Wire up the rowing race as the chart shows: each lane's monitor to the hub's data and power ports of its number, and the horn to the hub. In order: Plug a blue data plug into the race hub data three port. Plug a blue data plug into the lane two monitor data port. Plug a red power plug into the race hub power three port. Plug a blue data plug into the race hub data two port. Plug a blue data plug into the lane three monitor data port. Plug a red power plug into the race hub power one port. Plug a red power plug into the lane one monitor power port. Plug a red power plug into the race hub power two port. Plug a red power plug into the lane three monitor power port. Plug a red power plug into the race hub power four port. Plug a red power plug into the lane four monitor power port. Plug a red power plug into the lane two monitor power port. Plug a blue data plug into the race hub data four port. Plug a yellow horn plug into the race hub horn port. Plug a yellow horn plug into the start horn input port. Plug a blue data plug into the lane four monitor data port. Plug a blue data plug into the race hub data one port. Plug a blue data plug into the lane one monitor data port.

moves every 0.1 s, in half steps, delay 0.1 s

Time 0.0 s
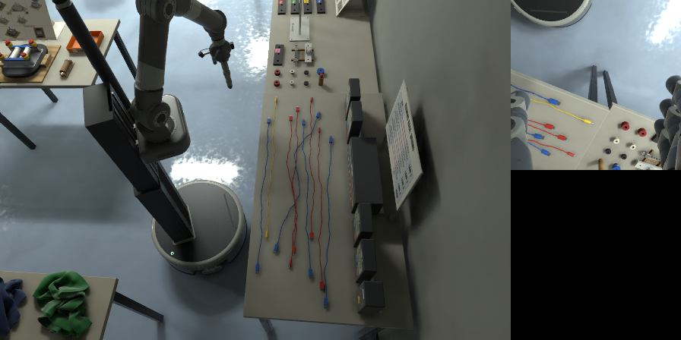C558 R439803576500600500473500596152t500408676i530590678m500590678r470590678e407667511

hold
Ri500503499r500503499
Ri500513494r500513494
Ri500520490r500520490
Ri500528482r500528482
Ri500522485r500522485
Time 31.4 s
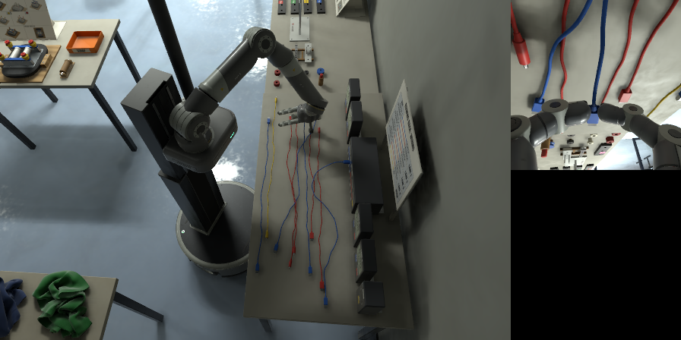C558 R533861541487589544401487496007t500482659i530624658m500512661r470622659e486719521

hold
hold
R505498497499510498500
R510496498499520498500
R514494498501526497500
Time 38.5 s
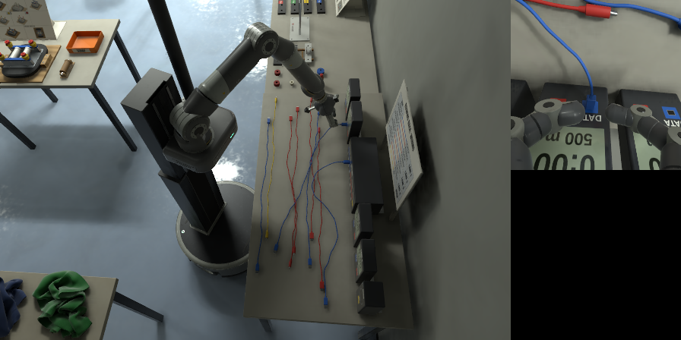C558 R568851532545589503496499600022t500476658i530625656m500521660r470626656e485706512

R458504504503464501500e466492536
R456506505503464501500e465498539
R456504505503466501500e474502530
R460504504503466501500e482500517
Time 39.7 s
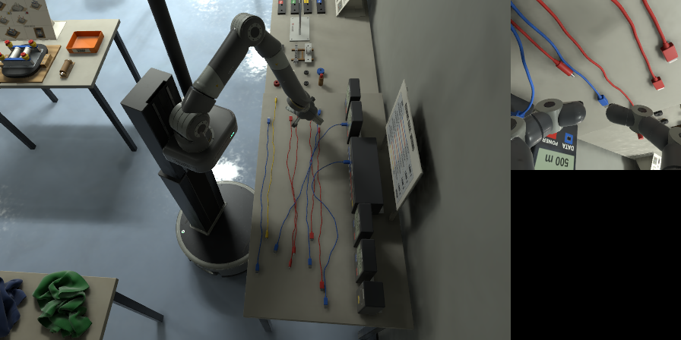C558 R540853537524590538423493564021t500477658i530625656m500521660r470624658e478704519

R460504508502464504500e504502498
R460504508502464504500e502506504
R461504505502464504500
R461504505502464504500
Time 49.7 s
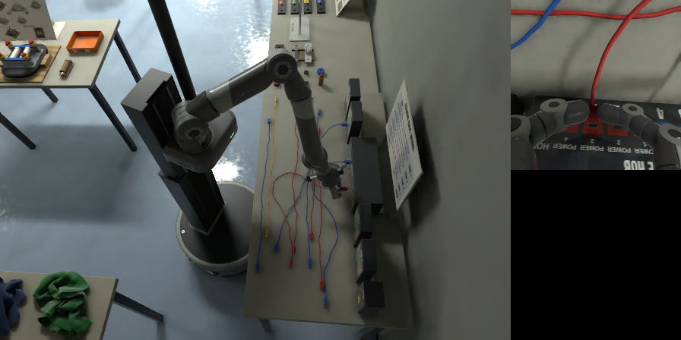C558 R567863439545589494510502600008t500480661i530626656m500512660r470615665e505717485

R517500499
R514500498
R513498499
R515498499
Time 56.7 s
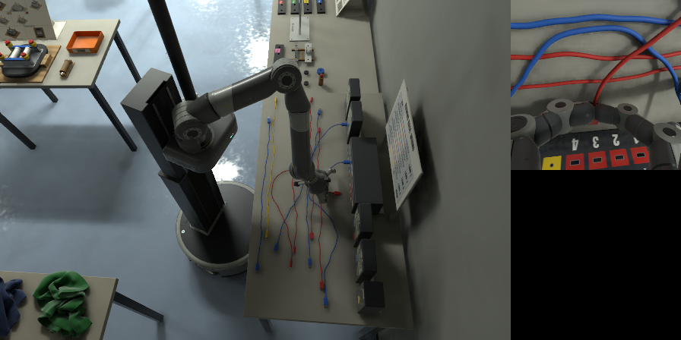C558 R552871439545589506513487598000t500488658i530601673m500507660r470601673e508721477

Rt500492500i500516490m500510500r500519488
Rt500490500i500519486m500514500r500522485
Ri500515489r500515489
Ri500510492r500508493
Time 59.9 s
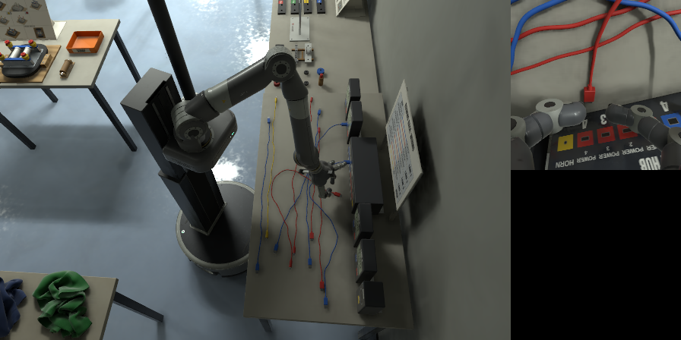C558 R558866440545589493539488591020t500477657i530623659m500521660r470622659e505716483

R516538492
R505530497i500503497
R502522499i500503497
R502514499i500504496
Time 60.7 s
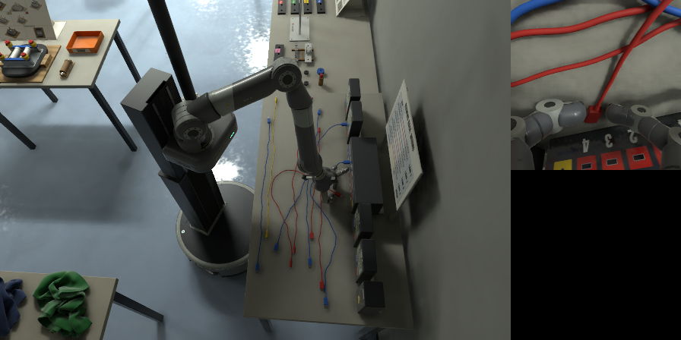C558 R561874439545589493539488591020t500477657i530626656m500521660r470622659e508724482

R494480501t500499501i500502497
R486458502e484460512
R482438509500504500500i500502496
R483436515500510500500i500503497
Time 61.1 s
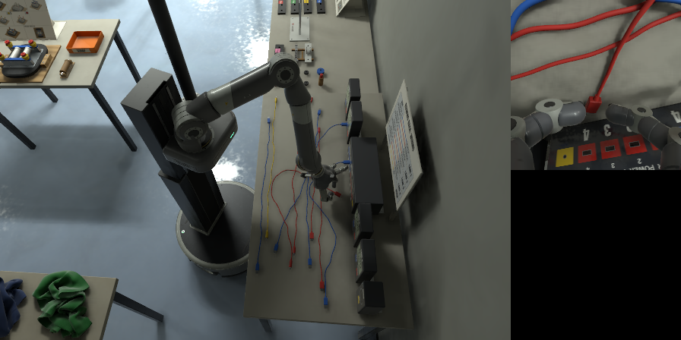C558 R558866440545589492540488591021t500477658i530624658m500521660r470622659e505716483

R481462520500518500500
R479494525500522500500i500503497
R482510524498518501500
R486512518498514501500
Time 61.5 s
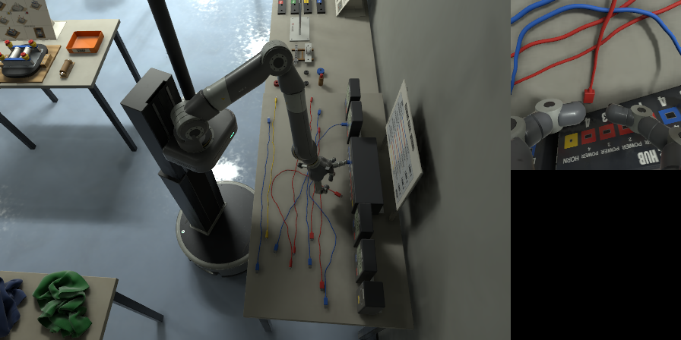C558 R554862445543589486552488584021t500477658i530623658m500521660r470622659e500712491

R491508509i500503497
R497504504
hold
Ri500503497
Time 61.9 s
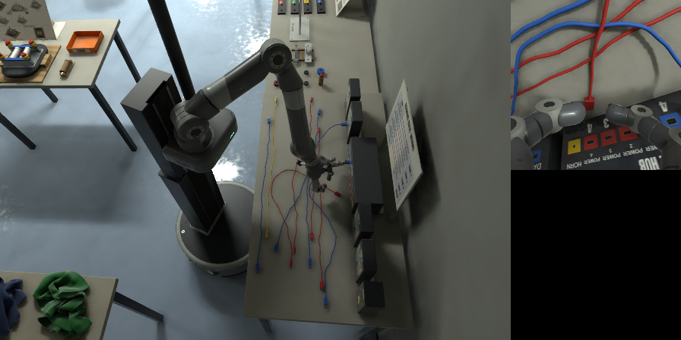C558 R553863446543589484555488583021t500477658i530623659m500521660r470622659e500713494

R502502499
R510524493
R516546488
R511548490
R504536498502500499500
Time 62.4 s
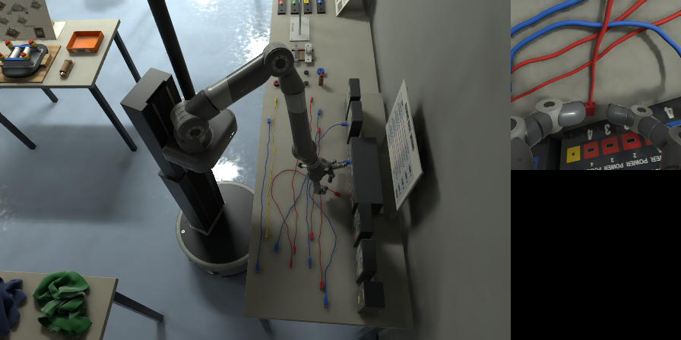C558 R555868445542589484555488583021t500477658i530623659m500521660r470622659e502718493

R500522500i500504496
R499512498
Ri500505495
R500502500i500505495
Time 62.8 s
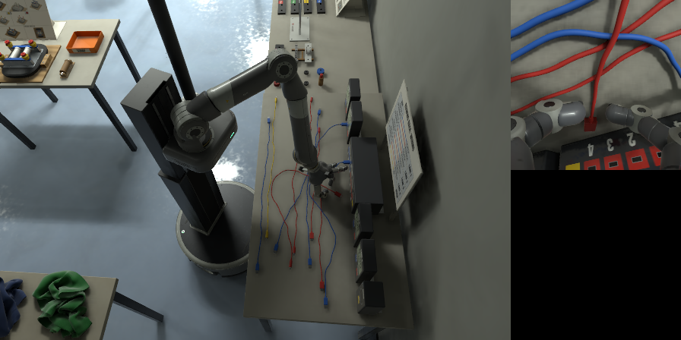C558 R555874445543589485555487583021t500477658i530624657m500521660r470622659e505723492

Ri500505495
Ri500504495
Rt500504500i500501498m500496500r500503497
Rt500505500i500499500m500495500
hold
Rt500504500m500495500r500503497
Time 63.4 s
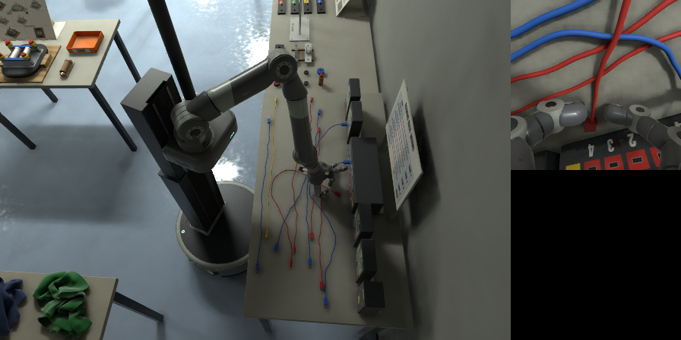C558 R555874444543589485555488583014t500480657i530622660m500517660r470622660e505724492

Rm500495500
Rt500503500m500495500
Rt500503500m500495500
Rt500504500m500495500
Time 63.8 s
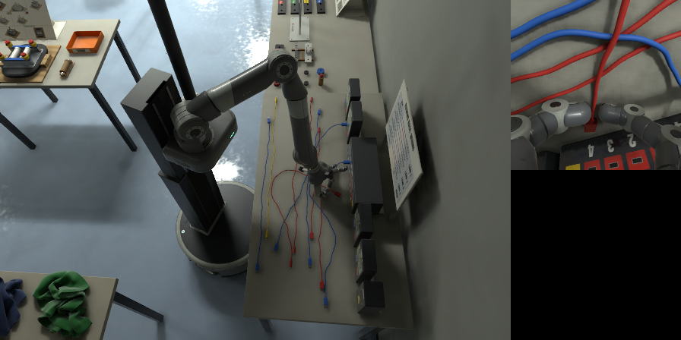C558 R555874445543589485555487583005t500483658i530620661m500512660r470621660e505724492

Rt500504500m500495500
Rt500504500m500495500
R500498500t500504500m500495500
R500488500t500504500m500495500
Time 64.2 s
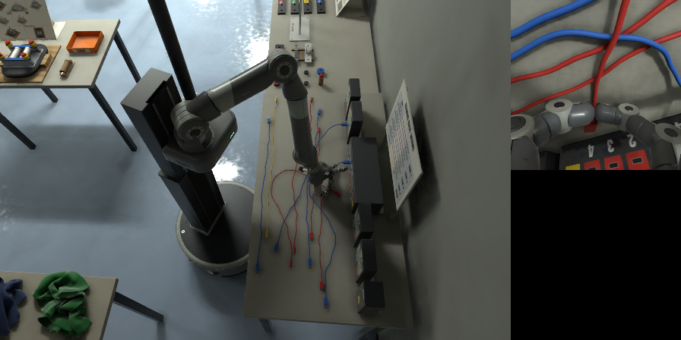C558 R555874445543589485555487583000t500487658i530620661m500508660r470621661e505724492

R496480500t500505499
R482484504t500506499
R466494507
R456500510t500506499e487502533
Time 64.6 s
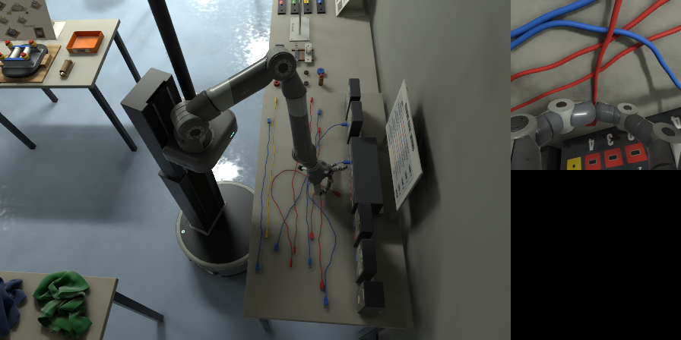C558 R554871445543589485555487583000t500488659i530619662m500507662r470621661e503721493

R452500511t500502498m500496497
R457500512t500503497i500504497m500492495r500502498
R468500506t500504496i500499500m500490494r500498501
R483502501i500496503r500495504
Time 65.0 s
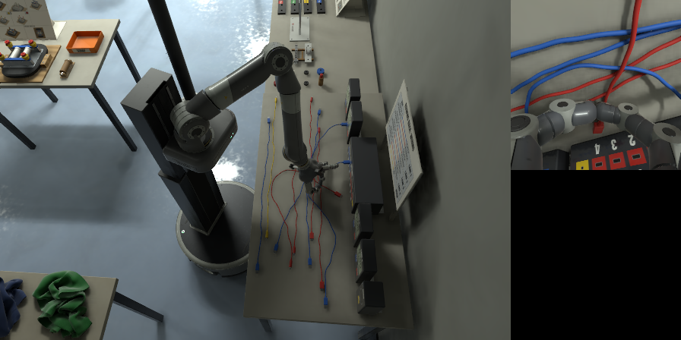C558 R543871448543589485555487583000t500489659i530620661m500507662r470620661e500721500

Rt500503498i500498502m500498497r500500499
R500500500t500502499i500499501m500499498r500505496
Rt500502498i500502498r500508494
Ri500501499m500497497r500507495
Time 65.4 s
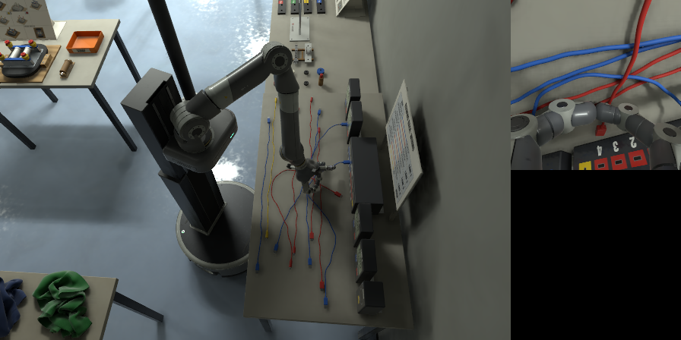C558 R542871448543589485555487583000t500489659i530618663m500508661r470614666e500721500

Rm500497497
Rt500496499i500503498m500503498r500502498
Rt500489500i500505496m500510500r500503497
Rt500487500i500505496m500513500r500505496
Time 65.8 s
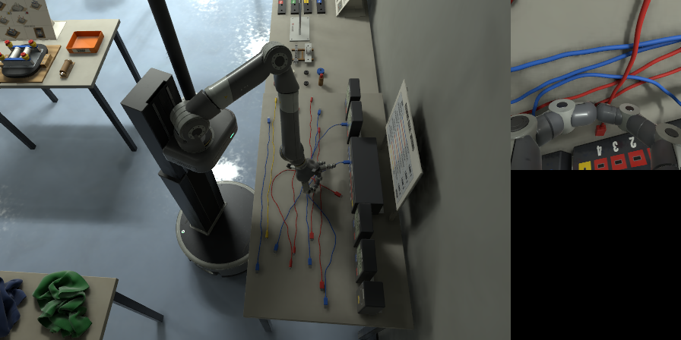C558 R542871448543589485555487583000t500488658i530621661m500510660r470620662e500721500

Ri500503497
hold
Ri500502498m500502500
Rt500499500
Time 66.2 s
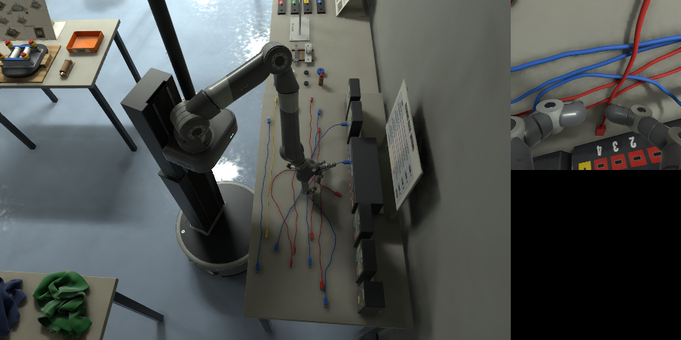C558 R542871448543589485555487583021t500477658i530622659m500521660r470624658e500721500

R500494500i500504496
R500482500t500501501m500499500
R500468500
R500460500t500501500
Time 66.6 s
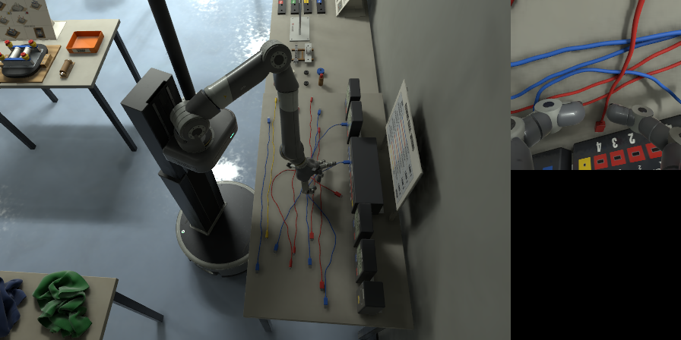C558 R542867448543589485555487583022t500476658i530622659m500521660r470625657e499717500

R500464500i500504496
R500482500
R500496500
hold
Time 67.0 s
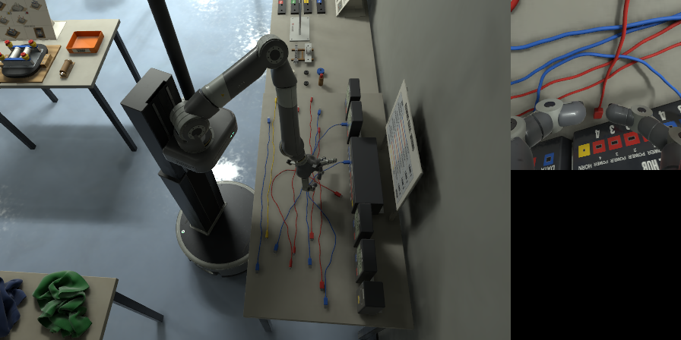C558 R542863448543589485555487583021t500477658i530622660m500521660r470625657e497712499

hold
R515498495
R532498489
R543498484
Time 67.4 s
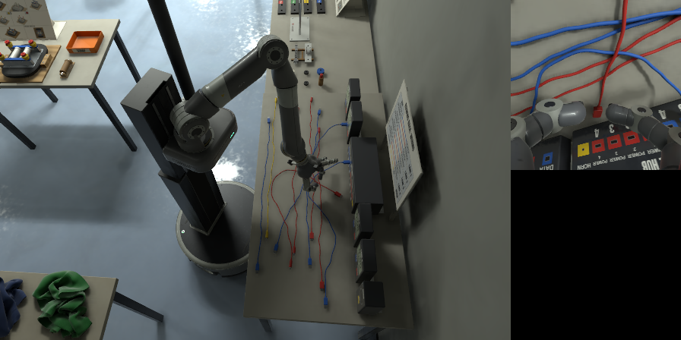C558 R545862447543589485555487583021t500477658i530622660m500521660r470625657e498712496

R545496483
R537496485
R526498490
R515498495
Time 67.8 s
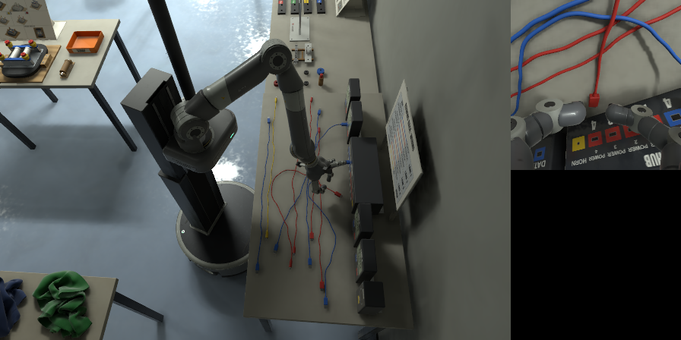C558 R553862444543589485555488583021t500477658i530622660m500521660r470625657e500711491

hold
hold
hold
R495504509500502500500
R492508517
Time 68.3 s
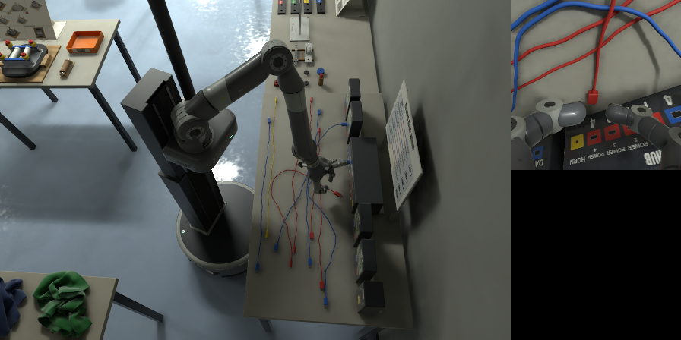C558 R554862443543589485555487582021t500477658i530622660m500521660r470625657e500711490

R495504513
hold
hold
hold
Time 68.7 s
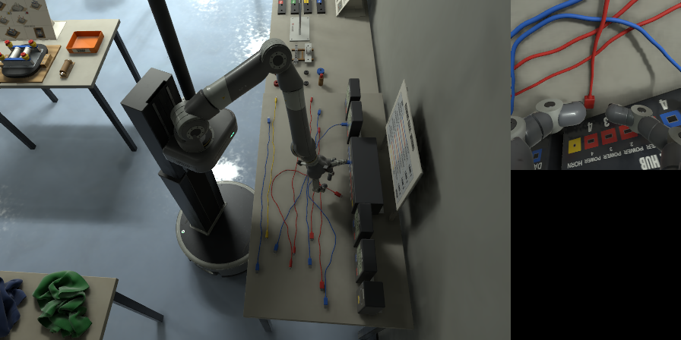C558 R553863446543589485556488582021t500477658i530622660m500521660r470625657e500712492

R509526496
R514552493
R511552495e519554511
R504536498i500505496
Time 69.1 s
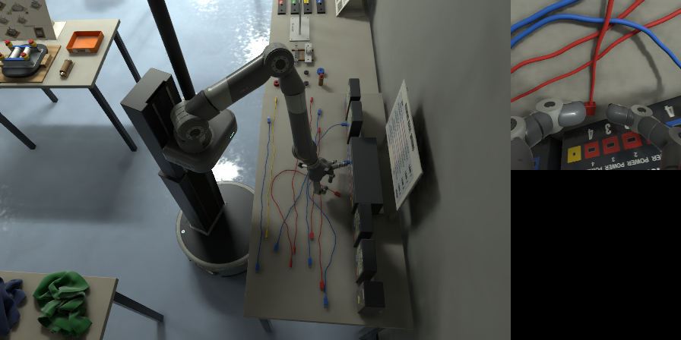C558 R555870445542589485556488582021t500477658i530622659m500521660r470625657e503720493

R500522500i500505495
R499512498i500504496
R499506498i500501499
R500502500
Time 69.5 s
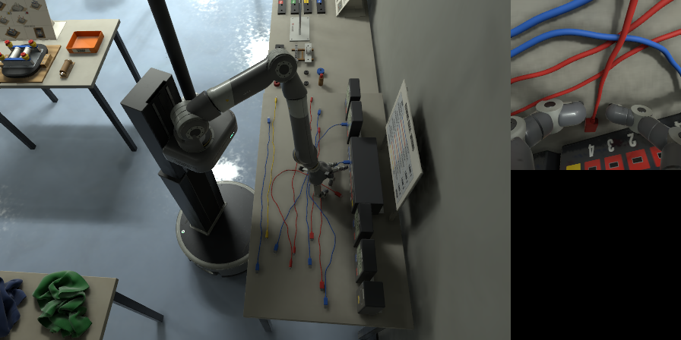C558 R555874445543589485556488582020t500477657i530626655m500521660r470625657e504724493

Rt500499501i500499501
Ri500498501
Rt500503501m500496500
Rt500504501i500499501m500495500
Rm500495500
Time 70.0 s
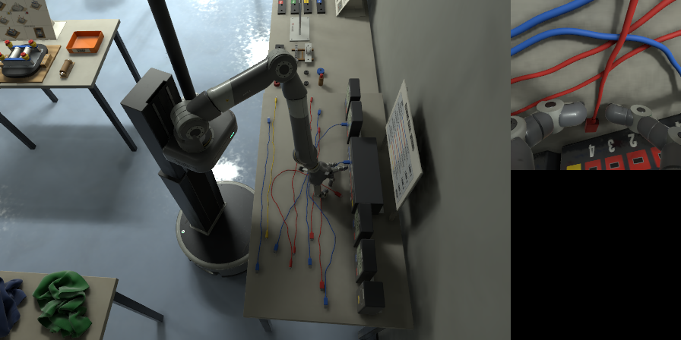C558 R555874444542589485556488582017t500479657i530625656m500519660r470625657e504724493

Rt500503501m500495500
Rt500503501m500495500
Rm500495500
Rt500503500m500495500
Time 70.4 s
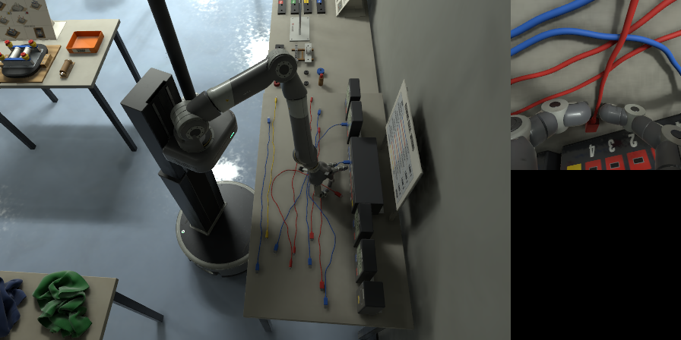C558 R555874444542589485556488582006t500483658i530626656m500513660r470625657e504724493

Rt500504500m500495500
Rt500504500m500495500
Rt500504500m500495500
R501498502t500504500m500495500
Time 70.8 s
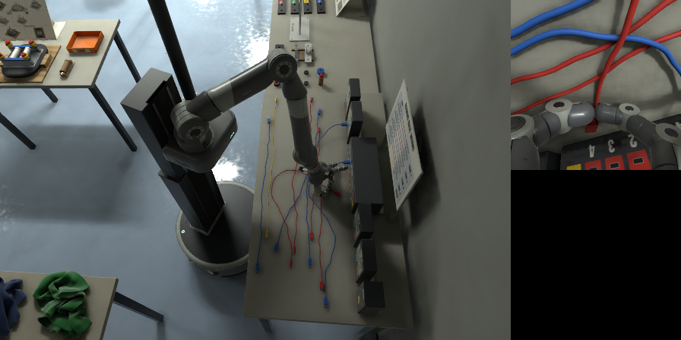C558 R555874444543589485556488582000t500487658i530625656m500508661r470625657e504724493

R500490500t500504500m500495499
R497480499t500505500
R482484504t500505499
R464494508t500506499
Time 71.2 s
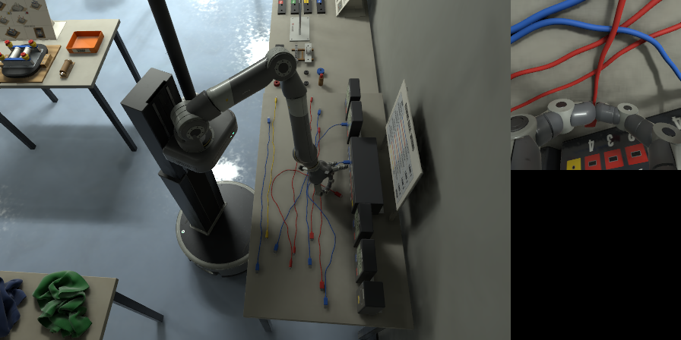C558 R553871445543589485556488582000t500489659i530625657m500507662r470625657e503721494

R454498511t500506499
R451500512
R458502509t500503497i500498502m500493496r500498501
R468502506t500504496i500493506m500490494r500494505
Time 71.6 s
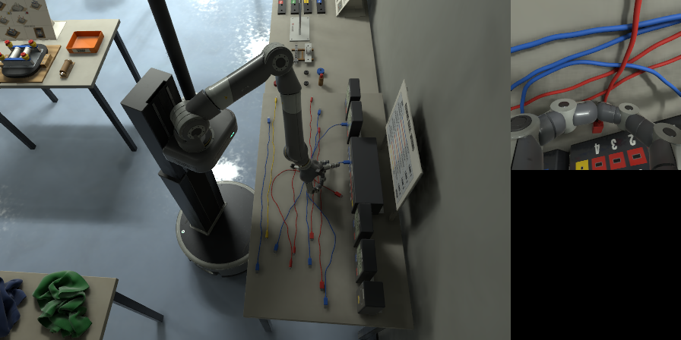C558 R544871447543589485556487582000t500490660i530625657m500509663r470624658e501721500

R482500504t500501498i500495504m500498497r500496504
Rt500501498i500498501r500499501
Ri500502499r500501499
Rt500502498i500501500m500496497r500499500
Ri500498502r500498502
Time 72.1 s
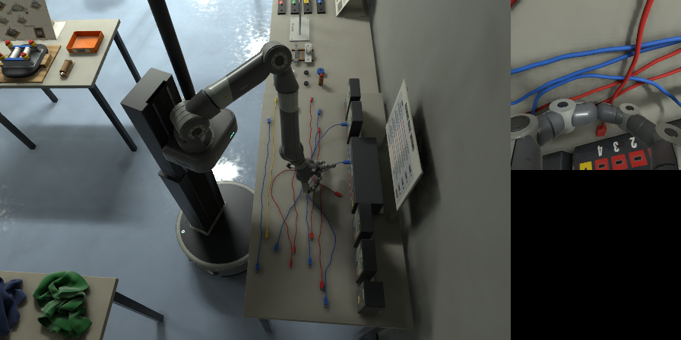C558 R541871448543589485556488582000t500489658i530622659m500509661r470621660e500721501

Rt500498499i500498502m500500498r500499501
Rt500491500i500502498m500508499r500503498
Rt500486501m500513499r500505496
Rt500488500
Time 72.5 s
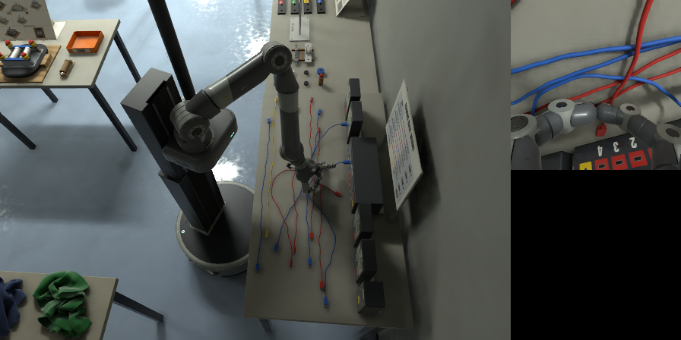C558 R541871448543589485556488582000t500487658i530619662m500510660r470620661e500721501

Ri500505496
Rt500497499
Ri500504496
R500498500
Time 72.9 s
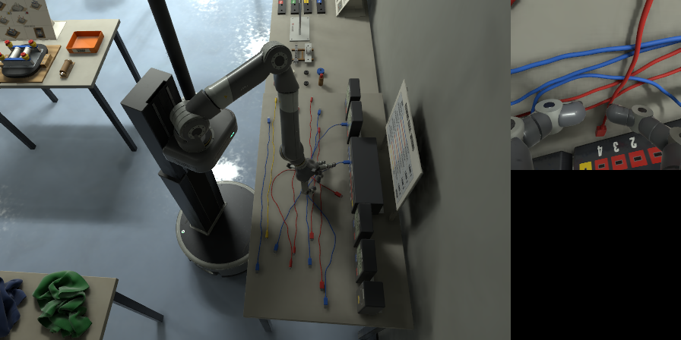C558 R541871448543589485556488582022t500476657i530623658m500522660r470623658e500721501

R500486500t500501500m500499500
R499472498
R499462498
R500460500
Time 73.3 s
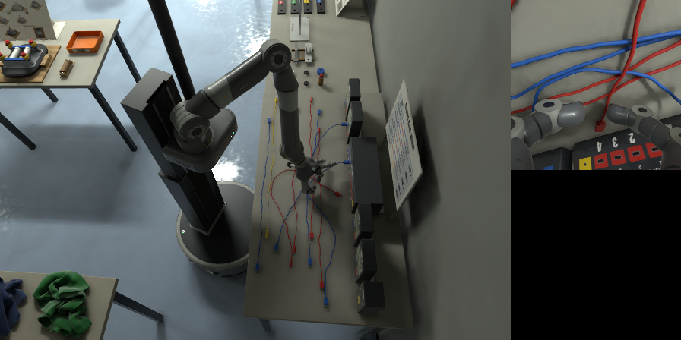C558 R541867448543589485556487582021t500477657i530624657m500521660r470623658e498716500

R500476500
R500492500
R500500500
hold
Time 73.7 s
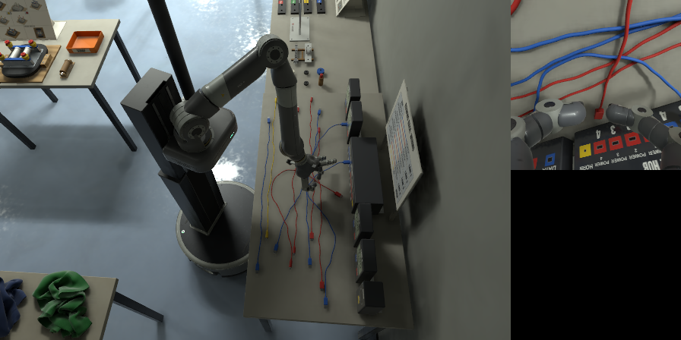C558 R541863448543589485556487582021t500477657i530625657m500521660r470623658e497712499

R502500499
R515498495498502501500
R531498490
R542498485
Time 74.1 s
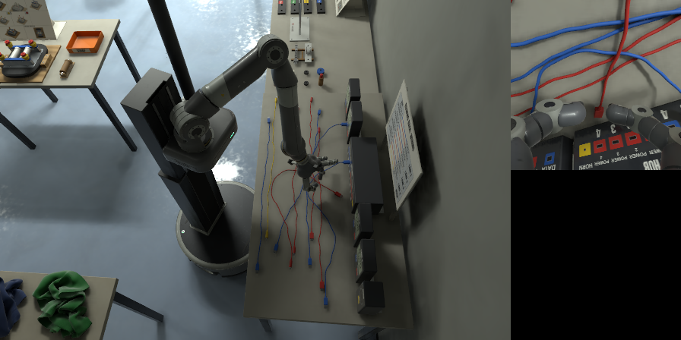C558 R545862447542589484556488582021t500477657i530625657m500521660r470623658e498712498

R542496482500502500500
R537496485
R526498490
R515498495
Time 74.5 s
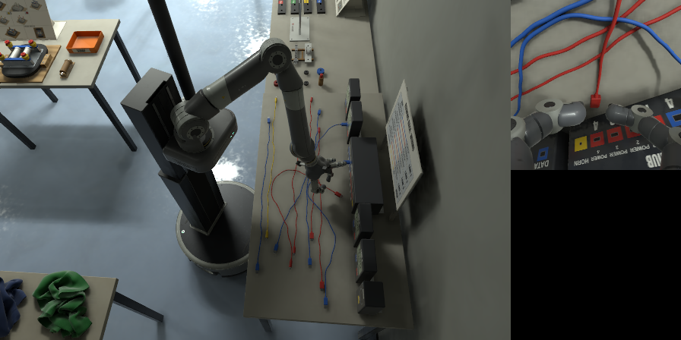C558 R552862444542589483557489581021t500477657i530625657m500521660r470623658e500712493

hold
R500500500
hold
R498500501
R493504514
